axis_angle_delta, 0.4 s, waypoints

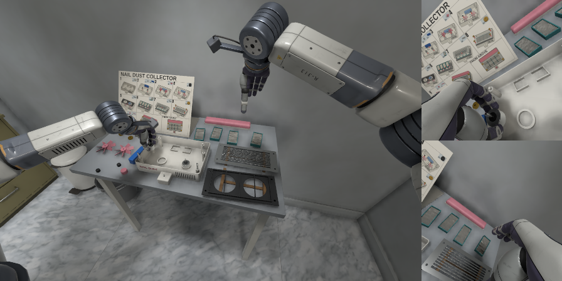R 625 21 301, 0 0 -100, 100 0 0, 96, tips 15 -12 123, 21 106 124, 4 106 125, -13 107 122, -28 104 102. L 555 372 99, 0 0 -100, -99 -13 0, 24, tips 15 -27 124, 24 -65 125, 6 -66 125, -10 -43 56, -22 -42 51. Base. Head 13 40. Camera 133 19 540, 74 17 -65, 23 -97 0

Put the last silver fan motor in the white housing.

right position: 0.0 0.0 0.0
left position: 0.2 -3.5 -4.6; rotation: -0.28 -0.62 0.73 0.3; gripper: 0.9; thumb: 0.2 -2.1 -0.6; index: -0.1 1.1 -0.3; middle: 0.0 1.1 -0.4; ring: 0.0 0.0 0.0; little: 0.1 0.1 0.1
base: -0.1 0.0 0.0
